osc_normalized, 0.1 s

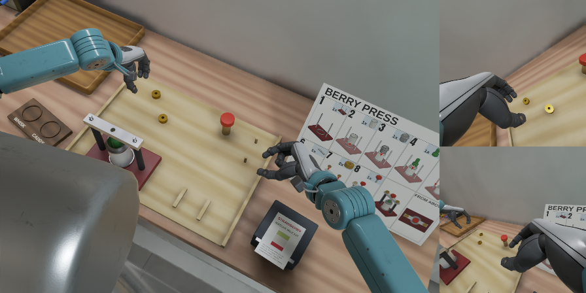R 468 -101 225, -15 73 -67, 98 19 0, 15, tips 15 25 125, 15 68 126, 7 44 74. L 551 299 162, 0 -10 -99, -99 -17 2, 39, tips 15 -20 124, 21 -74 125, 4 -74 126. Camera 50 -179 960, 47 21 -86, 49 -87 5

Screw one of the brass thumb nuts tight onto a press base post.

[0.000, 0.000, 0.000, 0.000, 0.000, 0.000, 0.68, 0.000, 0.000, 0.000, 0.000, 0.000, 0.000, 0.000, 0.000, 0.000, 0.091, 0.011, -0.106, 0.036, -0.009, 0.021, 0.18, 0.000, 0.000, 0.000, 0.000, 0.000, 0.000, 0.000, 0.000, 0.000]
